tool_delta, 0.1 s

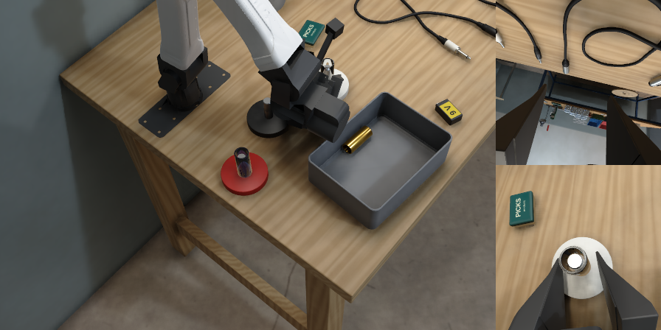R 68 855 754, 32 71 63, 89 1 -46, 42. L 380 783 1048, 44 71 -55, 72 8 69, 75. Camera 899, -8 83 55, 100 9 0

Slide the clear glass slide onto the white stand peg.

R500500498500500500500 L500500500
